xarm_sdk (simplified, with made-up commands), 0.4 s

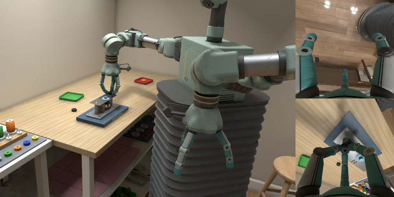R 382 -302 107, 1 0 -100, 43 90 0, 18, tips 0 -17 146, 16 8 146, -14 9 146. L 280 428 176, 0 0 -100, 0 -100 0, 142, tips 0 82 147, 71 -41 147, -71 -41 147. Base. Camera 599 954 555, -29 -89 -35, -96 29 6
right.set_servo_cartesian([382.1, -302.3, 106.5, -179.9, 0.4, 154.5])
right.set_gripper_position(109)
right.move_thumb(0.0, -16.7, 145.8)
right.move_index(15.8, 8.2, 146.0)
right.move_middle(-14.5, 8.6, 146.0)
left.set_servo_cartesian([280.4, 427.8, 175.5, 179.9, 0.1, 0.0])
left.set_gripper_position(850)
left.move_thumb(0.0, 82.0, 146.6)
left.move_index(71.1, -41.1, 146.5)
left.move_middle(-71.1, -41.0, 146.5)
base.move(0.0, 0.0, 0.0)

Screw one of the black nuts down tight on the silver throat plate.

right.set_servo_cartesian([381.9, -302.0, 108.2, -180.0, 0.3, 139.9])
right.set_gripper_position(32)
right.move_thumb(0.0, -17.7, 145.6)
right.move_index(16.6, 8.6, 145.9)
right.move_middle(-14.9, 9.3, 146.0)
left.set_servo_cartesian([280.3, 427.8, 175.5, 179.9, 0.2, 0.0])
